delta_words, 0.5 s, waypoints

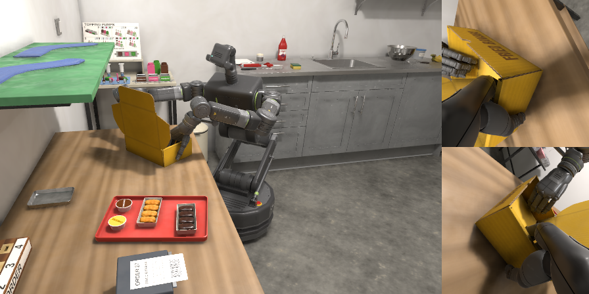R -355 570 1291, -12 94 -32, 86 -7 -51, 38, tips 15 33 124, 21 87 125, 4 84 125, -13 76 122, -28 90 109. L -166 572 1144, -20 78 -59, 64 -35 -69, 4, tips 19 -41 124, 20 -61 124, 4 -58 125, -12 -55 121, -27 -58 109. Base. Camera 595, 1 42 91, 100 -2 0

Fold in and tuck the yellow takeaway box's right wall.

R left 2 up 1 away 1 tipaway 0 close 9t501509496i500492501m500496500r501503500l500499500 L down 6 tipright 1 close 3t501476488i501504499m500501500r500500500l500500500 B500500500
